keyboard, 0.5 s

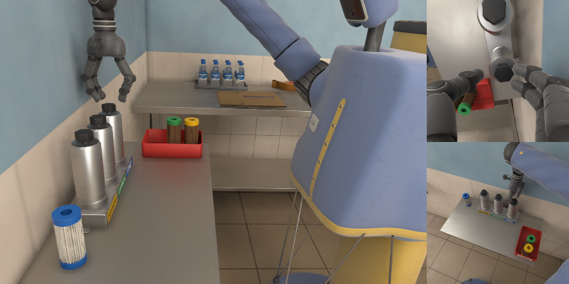R -294 245 919, 1 100 -1, -99 1 17, 48, tips 0 -36 177, 15 35 178, -15 34 179. Base. Camera 511, 2 39 92, 100 -5 0

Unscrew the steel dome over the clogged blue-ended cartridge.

> a5 f5 w7 e2 x1
